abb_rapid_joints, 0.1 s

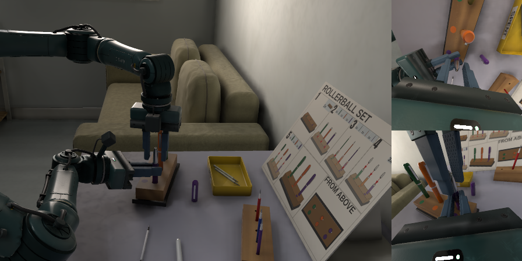R joints 50 15 -92 101 -30 -76 -90, 507 46 80, 96 19 -19, 20 -98 2, 13. L joints 86 17 -88 79 -94 90 -48, 508 45 120, -1 1 -100, 94 -35 -1, 30. Torso joints 325. Base. Camera 369 -802 548, 25 89 -39, 97 -25 5
T_ROB_R: MoveAbsJ [49.7,15.4,-91.6,101.5,-30.0,-76.2,-89.9], vmax, fine, tool0;
T_ROB_R: g_MoveTo 12.8;
T_ROB_L: MoveAbsJ [86.1,16.7,-88.3,78.9,-93.6,90.5,-48.3], vmax, fine, tool0;
T_ROB_L: g_MoveTo 29.6;
Set_torso [325.3];
Set_base [0.0,0.0,0.0];

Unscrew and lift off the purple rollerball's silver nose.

T_ROB_R: MoveAbsJ [49.7,15.4,-91.7,101.4,-29.9,-76.3,-90.0], vmax, fine, tool0;
T_ROB_R: g_MoveTo 0.0;
T_ROB_L: g_MoveTo 0.0;
Set_base [0.0,0.1,0.0];
